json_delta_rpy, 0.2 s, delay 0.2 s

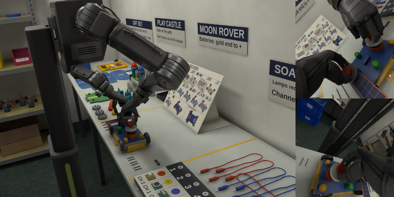R 190 -70 920, 0 0 -100, -88 47 0, 26, tips 13 19 105, 20 58 106, 5 57 106, -9 34 56, -18 33 50. L 192 64 919, 0 -1 -100, -95 32 0, 27, tips 12 -19 104, 20 -59 105, 5 -59 105, -8 -34 55, -18 -32 50. Base. Camera -120 -1171 1451, 32 88 -35, 92 -38 -9

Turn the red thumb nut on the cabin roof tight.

{"right": {"position": {"x": 0.2, "y": 0.3, "z": -0.3}, "rotation": {"roll": -0.3, "pitch": 0.0, "yaw": -22.5}, "grip": 0.11, "thumb": {"thumb_x": 0.4, "thumb_y": 3.2, "thumb_z": -1.0}, "index": {"index_x": 0.0, "index_y": -2.5, "index_z": -0.3}, "middle": {"middle_x": 0.0, "middle_y": -1.5, "middle_z": -0.6}, "ring": {"ring_x": 0.0, "ring_y": 0.0, "ring_z": -1.4}}, "left": {"position": {"x": 0.2, "y": 0.5, "z": -0.5}, "rotation": {"roll": 0.1, "pitch": -0.1, "yaw": -21.4}, "grip": 0.10, "thumb": {"thumb_x": -0.1, "thumb_y": -1.1, "thumb_z": -0.7}, "index": {"index_x": -0.5, "index_y": 1.8, "index_z": -0.5}, "middle": {"middle_x": -1.0, "middle_y": 1.8, "middle_z": -0.6}, "ring": {"ring_x": 0.0, "ring_y": 0.0, "ring_z": -1.3}, "little": {"little_x": -0.2, "little_y": -0.3, "little_z": -1.2}}}
